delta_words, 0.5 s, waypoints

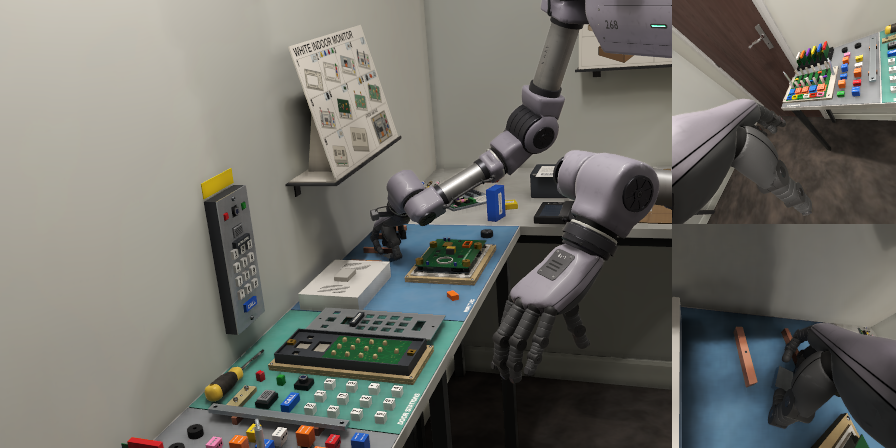R 53 699 1886, 0 100 0, -36 0 93, 24, tips 15 19 108, 23 74 110, 5 43 74, -11 40 66, -27 38 60. L 204 483 909, 0 100 0, 93 0 36, 96, tips 15 12 123, 26 -105 124, 5 -106 125, -16 -106 122, -40 -102 103. Base. Camera 706, -3 30 95, 99 11 0

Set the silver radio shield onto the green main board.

R down 10 near 1 tipaway 0 close 4t500504500i499496500m500500499r500500500l500500500 L up 1 B500500500
